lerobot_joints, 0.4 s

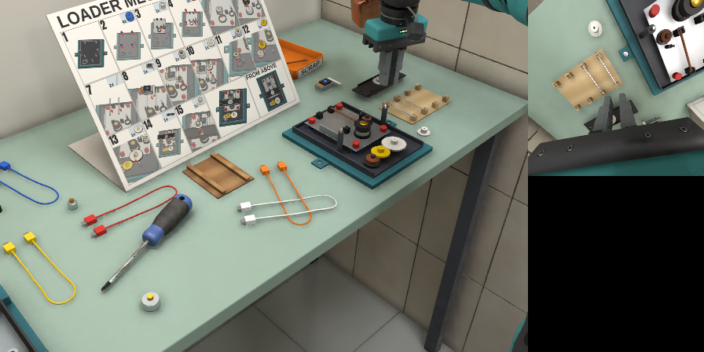R joints -21 4 100 0 75 -12, 651 227 913, 0 0 -100, -55 84 0, 13. Base. Camera -414 302 1460, 79 13 -61, 16 -99 0
{"j1.pos": -21.0, "j2.pos": 3.9, "j3.pos": 100.2, "j4.pos": 0.1, "j5.pos": 75.4, "j6.pos": -12.1, "grip.pos": 12, "forward.pos": 0.0, "left.pos": 0.0, "turn_left.pos": 0.0}

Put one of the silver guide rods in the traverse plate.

{"j1.pos": -19.6, "j2.pos": 0.6, "j3.pos": 105.9, "j4.pos": 0.2, "j5.pos": 73.2, "j6.pos": -30.8, "grip.pos": 12, "forward.pos": 0.0, "left.pos": 0.0, "turn_left.pos": 0.0}
